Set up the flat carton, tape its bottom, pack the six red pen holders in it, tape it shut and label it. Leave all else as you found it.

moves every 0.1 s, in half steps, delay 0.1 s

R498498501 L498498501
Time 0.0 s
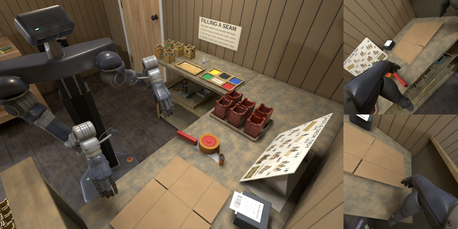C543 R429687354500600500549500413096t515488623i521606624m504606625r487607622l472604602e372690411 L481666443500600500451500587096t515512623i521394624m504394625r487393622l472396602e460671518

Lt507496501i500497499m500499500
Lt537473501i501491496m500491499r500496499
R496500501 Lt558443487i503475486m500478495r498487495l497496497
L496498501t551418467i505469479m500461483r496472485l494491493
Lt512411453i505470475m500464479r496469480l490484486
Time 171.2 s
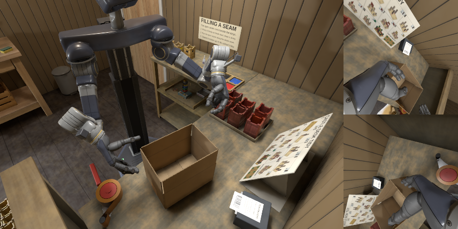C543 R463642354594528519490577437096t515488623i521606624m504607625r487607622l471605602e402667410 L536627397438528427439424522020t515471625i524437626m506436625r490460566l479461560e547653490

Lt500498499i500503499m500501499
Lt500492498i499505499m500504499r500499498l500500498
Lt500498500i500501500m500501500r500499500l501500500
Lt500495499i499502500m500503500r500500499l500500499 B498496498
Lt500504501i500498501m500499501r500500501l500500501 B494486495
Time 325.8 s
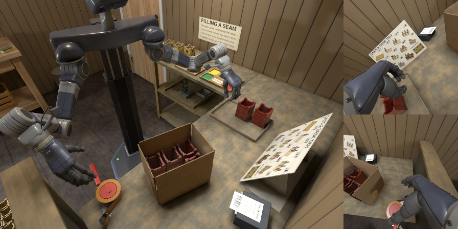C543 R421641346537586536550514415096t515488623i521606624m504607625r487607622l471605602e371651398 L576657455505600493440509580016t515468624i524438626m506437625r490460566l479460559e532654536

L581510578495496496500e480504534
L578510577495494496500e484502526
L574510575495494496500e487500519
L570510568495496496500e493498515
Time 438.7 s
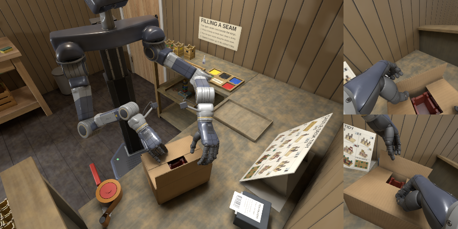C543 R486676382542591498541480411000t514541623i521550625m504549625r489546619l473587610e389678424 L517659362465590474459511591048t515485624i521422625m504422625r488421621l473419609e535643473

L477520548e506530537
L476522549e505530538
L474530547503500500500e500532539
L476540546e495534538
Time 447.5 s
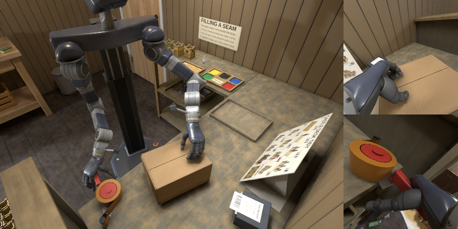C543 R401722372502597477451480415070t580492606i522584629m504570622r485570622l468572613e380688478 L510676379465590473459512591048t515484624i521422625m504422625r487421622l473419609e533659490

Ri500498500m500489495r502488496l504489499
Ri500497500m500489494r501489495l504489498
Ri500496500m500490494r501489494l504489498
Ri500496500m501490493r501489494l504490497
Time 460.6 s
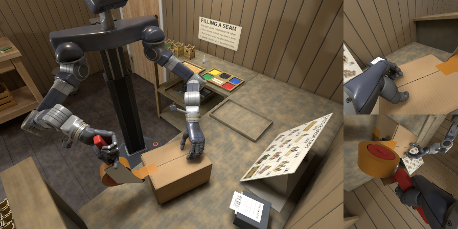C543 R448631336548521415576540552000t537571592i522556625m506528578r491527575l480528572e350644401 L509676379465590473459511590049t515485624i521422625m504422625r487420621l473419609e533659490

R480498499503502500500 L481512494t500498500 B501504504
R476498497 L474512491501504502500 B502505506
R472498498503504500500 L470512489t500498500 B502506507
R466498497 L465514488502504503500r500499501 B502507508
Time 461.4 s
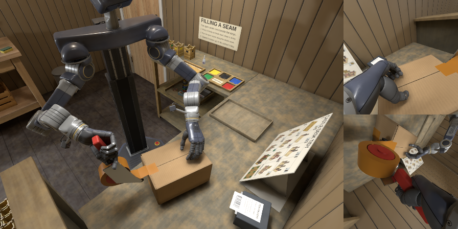C543 R447631336548521415576539552000t537571592i522556625m506528578r491527575l480528572e354647404 L509676379466590473459512590047t515484624i521422625m504422625r487420621l473419609e537658489

R443498496503506500500 L445512480504508502500 B504512514
R438498495501506502500e470502523 L441512478504508502500t500500499 B504512515
R434498493501506502500e468502525 L435512477502508503500 B504513516
R431498492501506502500e471506525 L432512477502508503500t500501500 B505514517
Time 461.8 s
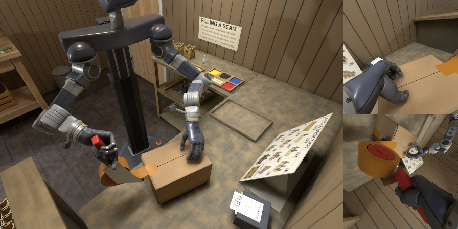C543 R447631336548521415576539552000t537571592i522556625m506528578r491527575l480528572e358649407 L509676379465590473459512591047t515483624i521422625m504422625r487421621l473419609e541657488

R429498493503508500500e472510527 L431512478502508503500 B505515517
R427498493503508500500e471506528 L431512475502508503500 B505515517
R424498492501508502500e471504528 L428514474504510502500r500500501 B505516518
R421498492501508502500e472504527 L426514474503510500500t500501500 B505516519
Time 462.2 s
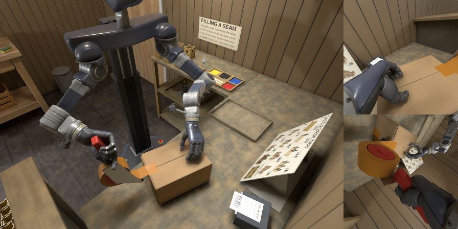C543 R447631336547521415576539552000t537571592i522556625m506528578r491527575l480528572e363651411 L509676378465590473459511591047t515484624i521422625m504422625r488421622l473419609e546655486

R423498491501508502500e474504526 L426514474501508502500t500502500 B504516519
R424498492501508502500e476504524 L426514474502508503500 B505515519
R424498492503508500500e476502524 L426514474502508503500t500502501 B505516518
R423498491503508500500e477500523 L426514474501508502500 B505516518
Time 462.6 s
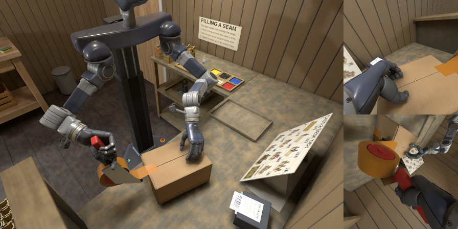C543 R446631335547521415576539552000t537571592i522556625m506528578r491527575l480528572e370652415 L508676378465590473459511591048t515485624i521422625m504422625r488421622l473419609e549653485

R424498492501508502500e477500523 L427514476501510502500 B505516518
R427496493501508502500e479500522 L428514477501510502500 B505515518
R428496492501506502500e482500520 L430514476502508503500r499500500 B504515517
R429498493501506502500e481498518 L431514475504506502500 B504514517
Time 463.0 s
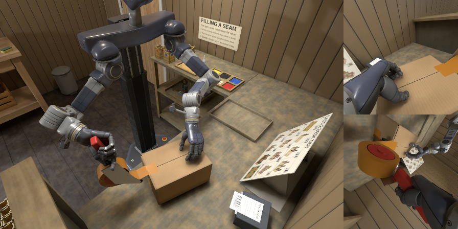C543 R446631335547521415576540552000t537571592i522556625m506528578r491527575l480528572e378653418 L508676378465590473460511591048t515485625i521422625m504422625r488421622l473419609e551651485

R432498494502506499500e481498518 L433514478503506500500 B505514516
R437498493502506499500e485496513 L437514480501508502500 B504513516
R441498492501506502500e485496513 L440514481501508502500 B504512515
R446496496501506502500e486494512 L444514483501506502500t500501500 B504511513
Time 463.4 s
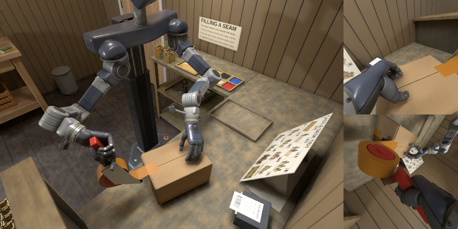C543 R446631335548521415576539552000t537571592i522556625m506528578r491527575l480528572e384653421 L508676378465590474460511591048t515485625i521422625m504422625r487421621l473419609e552649484

R449496497501506502500e486494512 L447514483501506502500 B504511512
R453498496501506502500e488496511 L452514484r500500501 B503510511
R459498497503504500500e490496507 L458514488501504502500 B502509510
R462496498503504500500e492494506 L463514489501504502500r500501501 B502507509
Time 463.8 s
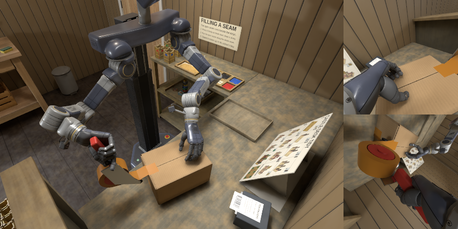C543 R446631335547521414576539552000t537571592i522556625m506528578r491527575l480528572e389652423 L508676378465590473460511591048t515485625i521422625m504422625r487421621l473419609e552647484

R467498499e492496506 L466514490501504502500 B502506508
R474498498501502502500e493496505 L470514492r500501501 B502505506
R482498498e495496503 L477514494502502503500 B501504505
R487496499501502502500e497496502 L482514498t501500499 B501503504
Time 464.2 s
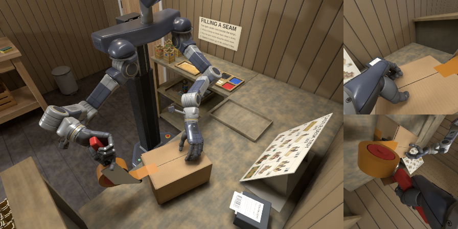C543 R446631335547521415576540552000t537571592i522556625m506528578r491527575l480528572e392651423 L508676377465590473459511591049t515486625i521422625m504422625r487421622l473419609e552646485

R491498501e497498502 L486514500501502502500r500500501
Re498500501
Lt500499500
hold
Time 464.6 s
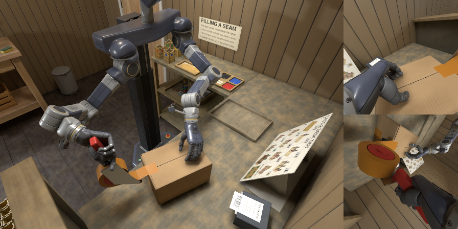C543 R446631335547521414576540552000t537571592i522556625m506528578r491527575l480528572e392651424 L508676377466590472460512591049t515486624i521422625m504422625r488421622l473419609e552646485

hold
hold
R506500505501500502500 L502500503500500500500
R510504508501500504500 Lt500499501
R518510512499500506500 L503504505501500502500t499500501
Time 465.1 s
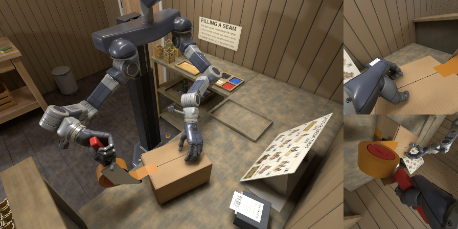C543 R446631335547522414576540552000t537571592i522556625m506528578r491527575l480528572e392651424 L507676377466590472460513591048t516485624i521422625m504422625r488421622l473419609e552646485

R526512516499500508500 L503506508
R530514518497498510500 L506508508
R531514517497498510500 L506510508504500502500
R530516515499500508500 L509512509r499501499
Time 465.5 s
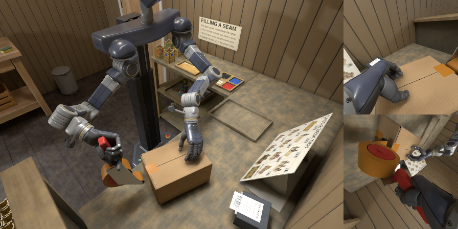C543 R452635338546522414573546551000t537571592i522556625m506528578r491527575l480528572e394654425 L508676378465590472460512591046t517483625i521422625m504422625r488420622l473419609e552646486

R528514515499500508500 L509514509t497502500
R521510512500500507500 L509514509503498500500r498502499
R514506510501498504500 Lr498503500
R507502507 Lt495503499r497503500
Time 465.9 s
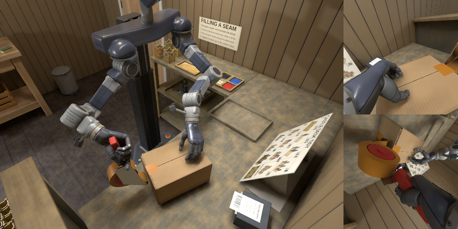C543 R457638340545523414571550550000t537571592i522556625m506528578r491527575l480528572e395656425 L508676379464589473460512591046t518483625i521422625m504422625r489419621l473419609e553647486

R503498505501500502500 Lr497504500
Lt494504499
Lr498504501
L505514507t495503500
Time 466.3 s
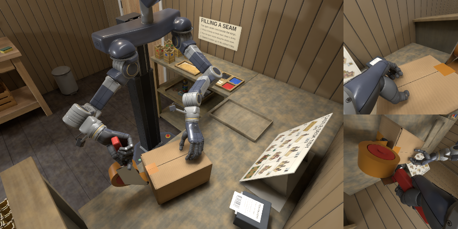C543 R458639340545523414570550550000t537571592i522556625m506528578r491527575l480528572e395656425 L508676379465589472460512591048t515485624i521422625m504422625r487420622l473419609e553647486

hold
R501496504
R500496507
hold
R501496504 Lr499504500
Lt496502501
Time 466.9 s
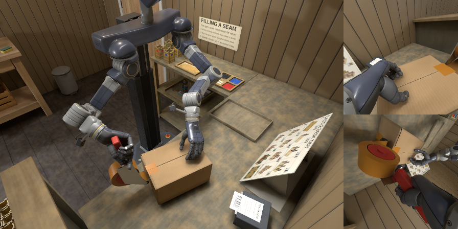C543 R458638341545523414570550550000t537571592i522556625m506528578r491527575l480528572e395656426 L508676379464589473460512591048t515484624i521422625m504422625r487420622l473419609e553647487

hold
R502496503
R506496505 Lr499505500
R510496508502500499500e498498501
R511496509503500498500e498500501
R511496509503500498500e500502500 Lt495503499
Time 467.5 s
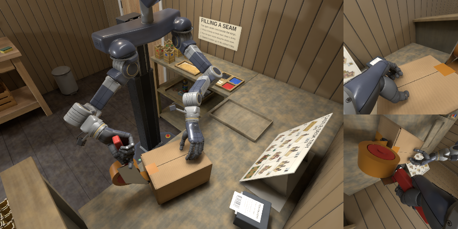C543 R459638341545523414571550551000t537571592i522556625m506528578r491527575l480528572e395656426 L509676379464589473460512591048t515484625i521422625m504422625r487421622l473419609e553647486

R513496508503500498500e502502499
R515496507e500502500
R514496510504500495500t499514480
R514496510 Lt496502500
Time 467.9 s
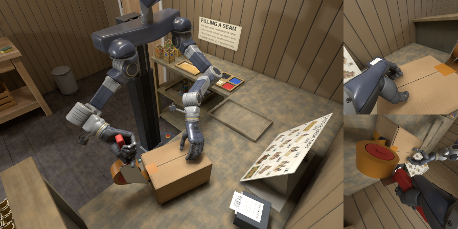C543 R461638342546523414571549551000t537571592i522556625m506528578r491527575l480528573e395656426 L508676379465589472460512591048t515485624i521422625m504422625r487421622l473419609e553647486

R514496510505502494500t499514480
R515496511505502494500
R517496510505500494500 Lr499505499
R516498509506500491500
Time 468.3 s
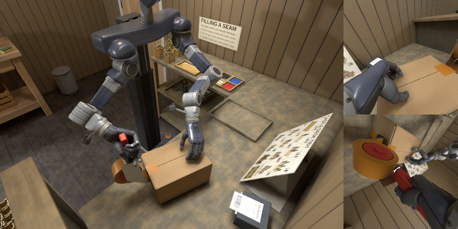C543 R463638343546523414571548551000t538570591i522555625m506529578r491527576l480528573e396657425 L508676379465589473460512591048t514485624i521422625m504422625r487421622l473419609e553647486

R514498510 Lt497502500
R511496509507502493500
R501496504501500502500 L501498504500500500500r499503500
hold
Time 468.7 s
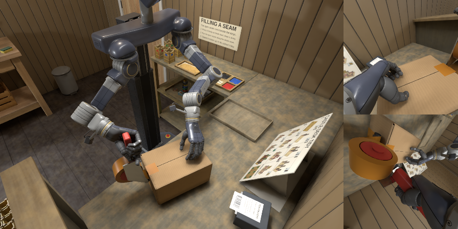C543 R465638344547523414571547552000t538570591i522554625m506529579r491527576l480529574e396657425 L509676379465589473460512591048t515485624i521422625m504422625r487422621l473419609e553647487

Lt498501500
Rt500514480 Lr500500501
Lt499500500r501499501
hold
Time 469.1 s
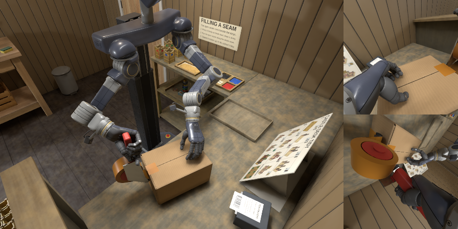C543 R464638344547523415571549551000t539571590i522555625m506529579r491527576l480528574e396657425 L509676379465589473460512591049t513486624i521422625m504422625r487424621l473419609e553647487

Lt500499500r501498500
R501498504503502493500 L501504502
R500496507504502488500 L501508502t501499500r500498500
R500494510504502485500 L500512503503500500500r500497500
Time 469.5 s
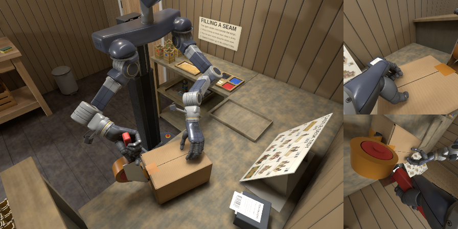C543 R464638344547522414572547551000t539570590i522555625m506529579r491527576l480529574e396659426 L509676379464589473460512591049t513486624i521422625m504422625r488423621l473419609e553647487

R500490510504504485500 L501516504
R500484507504504485500t500515479 L501518502
R503476505505502487500 L501518502t501499501r499498501
R504470502
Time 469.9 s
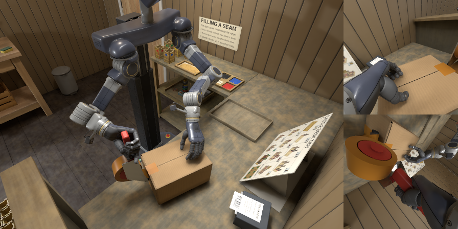C543 R463635345547518414576542550000t540570590i522554625m506529579r491528577l480529575e397660427 L509676379464589473460511591049t514485624i521422625m504422625r489422621l473419609e553647487

R506466501t499515480 Lr498497502
R507462500 Lt501499500
R509460499504502495500
R509462499e492478486 Lt502499500
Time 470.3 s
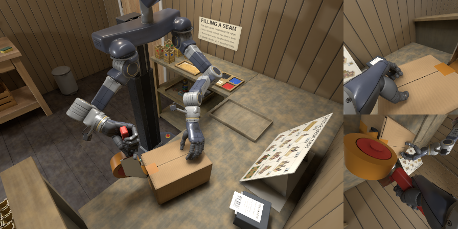C543 R464630344548518414576541551000t541570589i522554625m506529579r491528577l480529576e396657425 L509676379464590473460511591048t514485625i521422625m504422625r488422622l473419609e553647487

R508464501503504498500e492476486 Lr498496501
R511472505e496482488 Lr498495501
R515482504502502499500e499490491
R519488506500500503500t499515479e500492493
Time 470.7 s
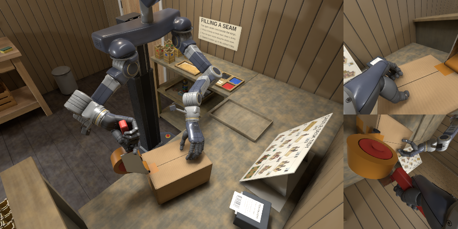C543 R466622344547518414576541550000t541571589i522555625m506528579r491528577l481529575e395651421 L509676379465590473460512591047t516484625i521422625m504422625r488422621l473419609e553647487

R524494510499502506500t500515479i500498499e501492492 Lt500501500r497495501
R529498514499502508500e501492492
R533500516497500510500e500490490 Lt499501499r497494501
R537500518497500510500t498515479
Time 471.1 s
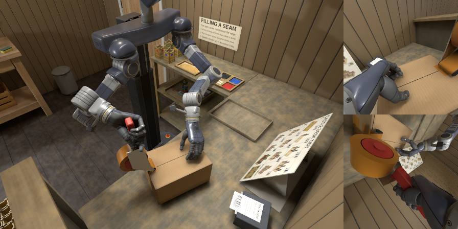C543 R471622346545518413575546549000t543571589i522555624m507528579r491528578l481529576e396650419 L509676379465589473460512591047t516484625i521422625m504422625r488422621l473419609e553647487

R538502520496500512500
R542502522496500512500 Lt499501500r498494502
R548502523498500511500 Lr498493502
R553504524498498511500
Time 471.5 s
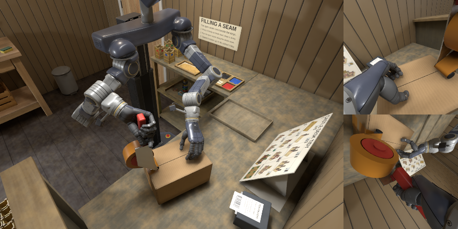C543 R480622350544519412571553547000t543571589i522554624m507528579r491528578l481529576e397646415 L509676379465589472460512591047t515484624i521422625m504422625r487422621l473419609e553647487

R553504524495498511500
R550504523497500510500e511480478 L501514502
R547506521499500508500 L502510503t499502501
R539506517497500507500 L499500506
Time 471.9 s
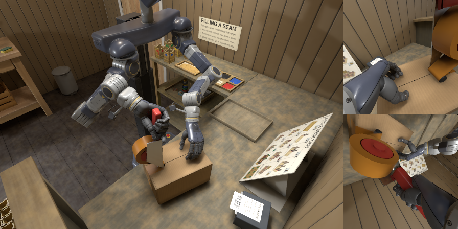C543 R490622355543520412567559546000t543571589i522554624m507528579r491527578l481529576e401641409 L508676379465590472460512591048t515484624i521422625m504422625r487421622l473419609e553647487

R529506514498500504500 L496490508503500500500
R521504512500500503500 L485484518495504496500t500499500
R514504510 L473480528487510492500r501502500
R511504509 L462488544480514485500r502505499e514520524
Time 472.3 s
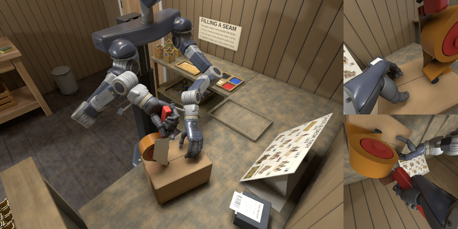C543 R496622357542521412564562545000t543571589i522554624m507528579r491527578l481529576e403639406 L506674382466590471462515591049t515486625i521422625m504422625r486415623l473419609e554648488

R511504509498500501500 L451498556471518479500r502505499e515532536
R511504509 L446510562466522475500
R511504509 L446520562466522475500
R510504508 L453528552472518481500
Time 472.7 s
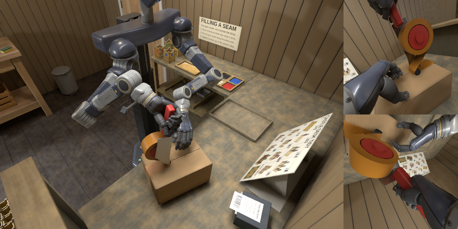C543 R499622359542520412563563545000t543571589i522554624m507528579r491527578l481529576e405638405 L496674393476586456479540589048t515485625i521422625m504422625r488420622l473419609e556658498

R510504508500500500500 L466534538480514485500
R509504506 L480534524487510492500
R509504506498500501500 L489530512495506496500e495518518
R509504506 L499524506499502498500e497508507
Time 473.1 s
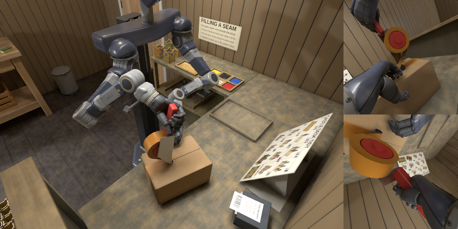C543 R501622360542520412563564544000t543571589i522554624m507528579r491527578l481529576e406637404 L489681400480582446492554584048t515485625i521422625m504421625r488420622l473419609e553666505

R508504504 L500524503e498506504
L500522500r500503500e498504501
Lm500504501e499500498
Lm499505501r500505499
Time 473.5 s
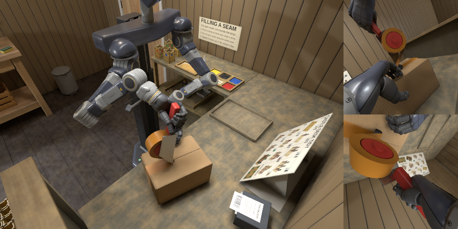C543 R502622361542520411563564544000t543571589i522554624m507528579r491527578l481529576e407637404 L489682400480580444493556583050t515485625i521422625m504418625r488418622l473419609e553667506

Lm499506501
Lr499506499
R507504503500502500500 Lm500507501
R515504507 Lr500506500
R528502512497504500500 Lm500508501r500506500
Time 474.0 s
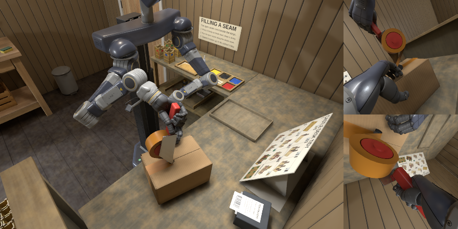C543 R503622361542520411563564544000t543571589i522554624m507528579r491527578l481529576e408636403 L489682400480580444493556582049t515485625i521422625m504419625r487419621l473419609e553667506

R543502516496506501500
R554502521494506502500 Lm500508501
R556502524494506502500 Lm500508501r500506499
R556504524495504503500
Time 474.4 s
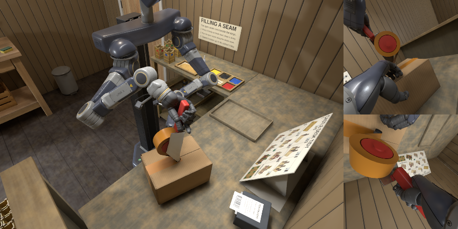C543 R513622365538517409563567539000t543571589i522554624m507528579r491528578l481529576e417633397 L489682400480580443494557582049t515485625i521422625m504420625r487421622l473419609e553667506

R556504524496502505500e552472476 Lm500508500
R558506523495500506500 Lm500509500
R558506523496498508500
R556506524497498510500 Lm499509500
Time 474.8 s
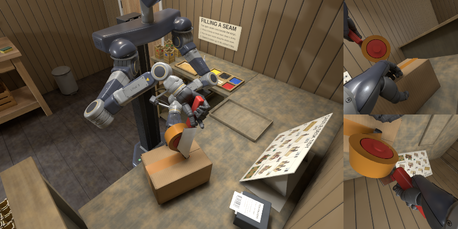C543 R525622370536516408560571536000t543571589i522554624m507528579r491528578l481529576e429626393 L490682400480580443493557582049t515485625i521422625m504420626r488422621l473419609e553667506

R554506525494498509500
R550508523494496509500 Lm499509499r500504500
R547510521495496511500 Lm500510499
R541510517495498511500
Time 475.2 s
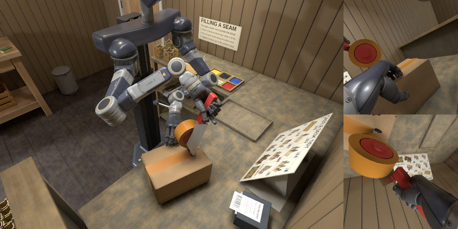C543 R537623376537516409552578535000t543571589i522554624m506528579r491528578l481529576e442621391 L489681400480580443494557582049t515485625i521422625m504420626r487422621l473419609e553667506

R539512517495500511500
R536514516495498511500
R533514516495498511500 Lr500503500
R533514516495498511500 Lm499511498
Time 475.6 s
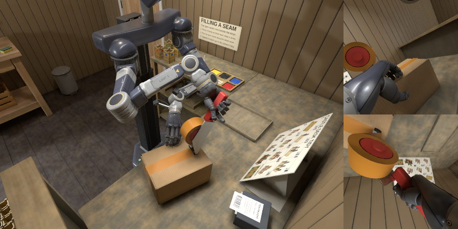C543 R545626379537516408543584532000t543571589i522554624m506528579r491528578l481529576e453617391 L490681400480580443494557582049t515485625i521422625m504420626r488422621l473419609e553667506

R533514516495498511500
R535514515494498512500
R536514516494500512500 Lr500503501
R541518520493500515500 Lr500502501
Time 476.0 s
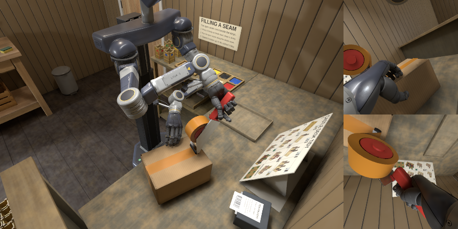C543 R553629383536516408533590528000t543571589i522554624m506528579r491528578l481529576e464614394 L489681400480580443494557582049t515485625i521422625m504421626r487422621l473419609e553667506

R548526523491498519500 Lm500512498
R556536524490498524500e576486532
R562542525488500528500
R553538524488500525500
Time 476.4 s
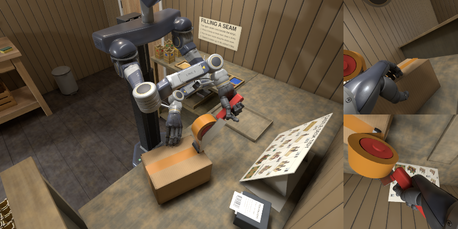C543 R564635388534515407516596521000t543571589i522554624m506528579r491528578l481529576e481611401 L490681400481580443494557582049t515485625i521422625m504421626r488422622l473419609e553667506

R538530520490498517500 Lm499512497
R520518511494498509500 Lm499513497r500502500
hold
Lr500501500
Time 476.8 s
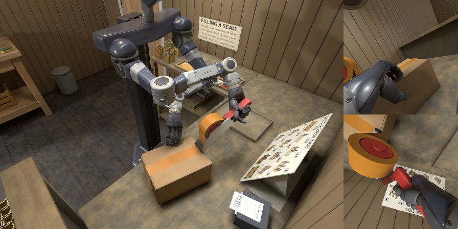C543 R571641392533512406503599514000t543571588i522554624m506528579r491528578l481529576e488611406 L490681400480580443494557582049t515485625i521422625m504420626r488422622l473419609e553667506

hold
Lm500513497
R500500500500500497500
Lm500514497
R503502500 Lr499501501
R507506503500500500500
